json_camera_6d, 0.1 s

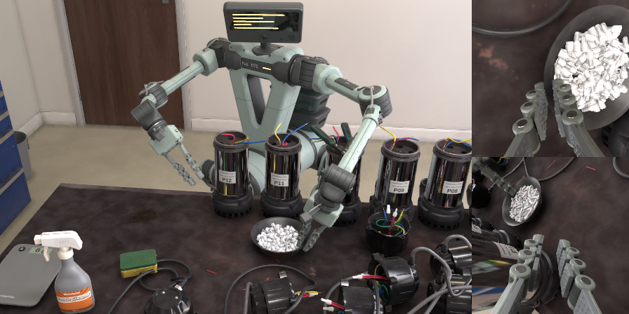R -121 57 1445, 61 78 -9, -75 61 24, 20. L 188 233 1352, -26 75 61, -81 -52 29, 8. Camera 903, -2 -88 -48
{"right": {"position": [-0.121, 0.057, 1.445], "rotation": [-0.240, 0.080, -0.967, -0.752, 0.615, 0.238], "gripper": 0.020}, "left": {"position": [0.188, 0.233, 1.352], "rotation": [-0.530, 0.420, -0.737, -0.807, -0.516, 0.287], "gripper": 0.008}}

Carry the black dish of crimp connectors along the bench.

{"right": {"position": [-0.099, 0.097, 1.433], "rotation": [-0.302, 0.092, -0.949, -0.768, 0.567, 0.299], "gripper": 0.020}, "left": {"position": [0.158, 0.232, 1.358], "rotation": [-0.500, 0.430, -0.752, -0.830, -0.487, 0.273], "gripper": 0.006}}
